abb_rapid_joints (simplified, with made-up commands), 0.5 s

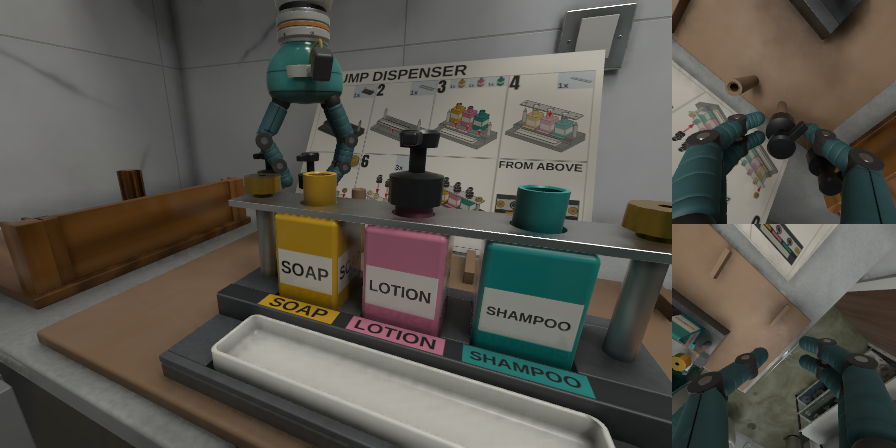R joints 110 81 -83 102 110 -92 111, 456 -288 186, 1 0 -100, 41 -91 0, 33, tips 0 -26 145, 12 24 146, -12 24 147. L joints 126 27 -127 53 -36 72 142, 595 67 109, 0 -1 -100, -33 94 -1, 41, tips 0 30 146, 12 -29 147, -12 -28 146. Torso joints 471. Base. Head 4 17. Camera 201 6 166, 95 6 -30, 6 -100 0
T_ROB_R: MoveAbsJ [110.5,80.6,-82.8,102.0,109.6,-92.1,111.0], v10, fine, tool0;
T_ROB_R: g_MoveTo 33.2;
T_ROB_R: Set_thumb [0.0,-25.9,145.3];
T_ROB_R: Set_index [11.5,24.4,146.4];
T_ROB_R: Set_middle [-11.5,24.4,146.9];
T_ROB_L: MoveAbsJ [125.7,26.7,-127.0,53.0,-36.0,71.7,141.7], v10, fine, tool0;
T_ROB_L: g_MoveTo 41.3;
T_ROB_L: Set_thumb [0.0,29.8,145.5];
T_ROB_L: Set_index [11.5,-28.7,147.0];
T_ROB_L: Set_middle [-11.5,-28.4,146.4];
Set_torso [470.7];
Set_base [0.0,0.0,0.0];
Set_head [3.7,17.5];

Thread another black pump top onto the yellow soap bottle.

T_ROB_R: Set_thumb [0.0,-26.1,145.0];
T_ROB_R: Set_index [11.5,24.7,146.3];
T_ROB_R: Set_middle [-11.5,23.7,146.8];
T_ROB_L: MoveAbsJ [125.8,26.4,-127.0,52.8,-35.9,72.1,142.1], v10, fine, tool0;
T_ROB_L: g_MoveTo 28.7;
T_ROB_L: Set_thumb [0.0,22.8,145.5];
T_ROB_L: Set_index [11.5,-20.5,146.5];
T_ROB_L: Set_middle [-11.5,-22.4,146.4];
Set_base [0.1,0.0,0.0];
